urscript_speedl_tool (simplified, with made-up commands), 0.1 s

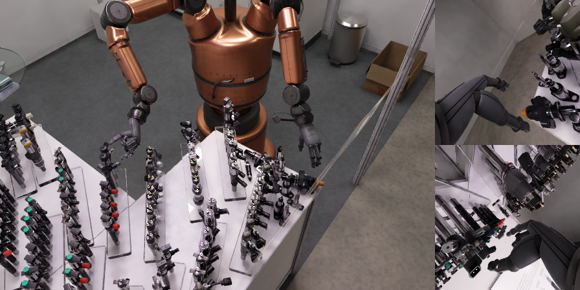R -364 909 796, -78 18 -61, 63 15 -76, 42, tips 13 2 105, 13 77 105, 5 37 62, -8 34 55. L 277 964 794, 7 98 -16, -38 18 91, 78, tips 12 6 104, 20 -85 105, 6 -84 105, -8 -34 55. Camera 1884, -2 75 66, 100 3 0

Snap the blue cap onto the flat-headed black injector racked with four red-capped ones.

right: speedl(in_tool([-0.042, -0.026, -0.007, 0.32, 0.43, 0.47]), a=5)
right: rq_move(120)
right: set_thumb([0.000, 0.000, 0.000])
right: set_index([0.000, 0.000, 0.000])
right: set_middle([0.000, 0.000, 0.000])
right: set_ring([0.000, 0.000, 0.000])
left: speedl(in_tool([0.000, 0.000, 0.000, 0.00, 0.00, 0.00]), a=5)
left: rq_move(7)
left: set_thumb([0.000, 0.000, 0.000])
left: set_index([0.000, 0.000, 0.000])
left: set_middle([0.000, 0.000, 0.000])
left: set_ring([0.000, 0.000, 0.000])
